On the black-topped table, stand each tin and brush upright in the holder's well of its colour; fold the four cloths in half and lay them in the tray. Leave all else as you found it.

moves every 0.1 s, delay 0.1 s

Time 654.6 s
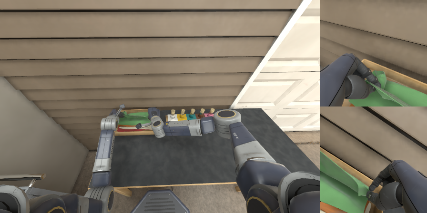C545 R485649369480588544488453588000t516540623i516555625m507545563r490543556l478542551e571588310 L437649370533581549577507436000t506453623i520457623m506455563r490457556l478458551e447634252

hold
hold
hold
hold
hold
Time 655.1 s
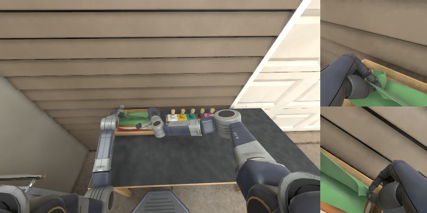C545 R485649369480588544488453588000t516540623i516555625m507545563r490543556l478542551e571588310 L437649370533581548577507436000t506453623i520457623m506455563r490457556l478458551e447634253

hold
hold
hold
hold
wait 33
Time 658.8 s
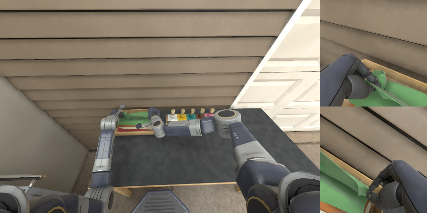C545 R485649369480588544488453588000t516540623i516555625m507545563r490543556l478542551e571588310 L437649370533581548577507436000t506453623i520457623m506455563r490457556l478458551e447634253

hold
hold
hold
hold
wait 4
